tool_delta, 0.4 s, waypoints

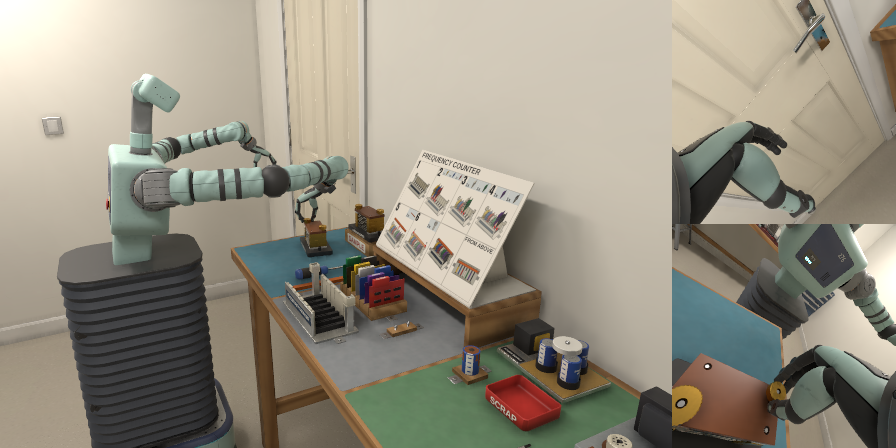R -112 565 1660, 0 100 0, -99 0 13, 16, tips 9 23 104, 18 53 105, 3 52 106. L -316 510 2157, 0 100 0, -91 0 -41, 66, tips 13 0 104, 18 -78 105, 3 -79 106. Base. Camera 658, -1 33 94, 100 2 0

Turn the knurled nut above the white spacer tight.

R499500500500499510485t509525491i499484494m500491496 L499500501t500500500i500501500m500500500 B500500500
